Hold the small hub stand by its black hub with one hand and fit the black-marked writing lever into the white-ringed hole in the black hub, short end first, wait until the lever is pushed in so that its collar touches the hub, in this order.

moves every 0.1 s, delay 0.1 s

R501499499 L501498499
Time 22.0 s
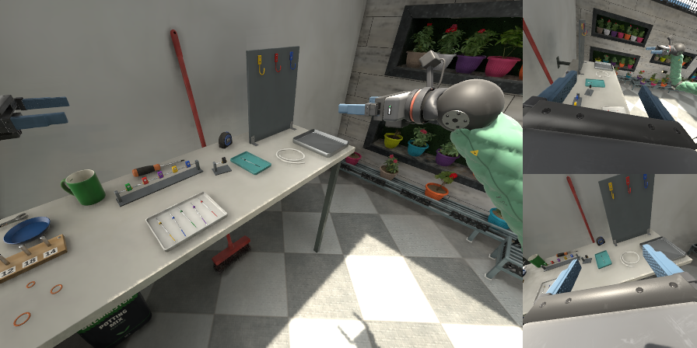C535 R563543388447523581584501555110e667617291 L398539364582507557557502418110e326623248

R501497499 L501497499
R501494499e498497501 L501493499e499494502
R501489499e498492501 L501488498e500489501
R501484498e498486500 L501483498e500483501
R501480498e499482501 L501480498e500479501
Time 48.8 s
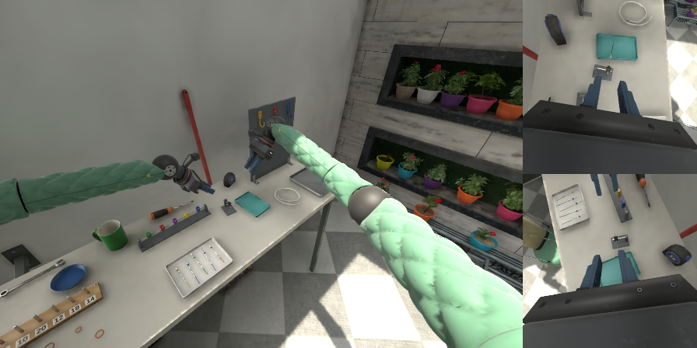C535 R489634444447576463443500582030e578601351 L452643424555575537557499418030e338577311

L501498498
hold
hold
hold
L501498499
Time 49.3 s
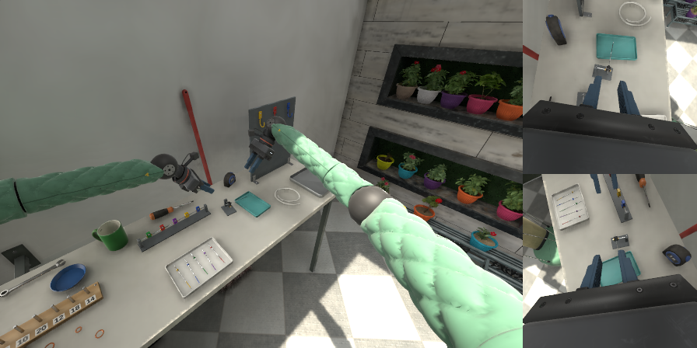C535 R489634444447576463443500582030e578601351 L452643423555575537557499418030e337577310

hold
hold
hold
hold
hold
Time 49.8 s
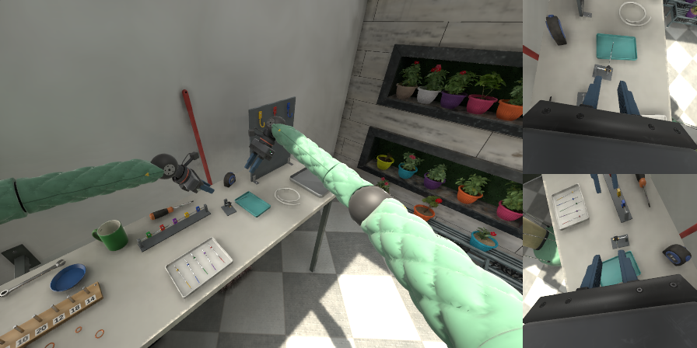C535 R489634444447576463443500582030e578601351 L451643424555575537557499418030e337577310

hold
hold
hold
hold
hold
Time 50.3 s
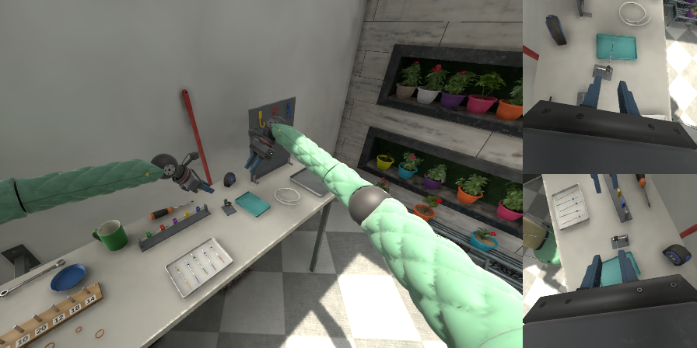C535 R489634444447576463443500582030e578601351 L452643424555575537557499418030e337577310

done
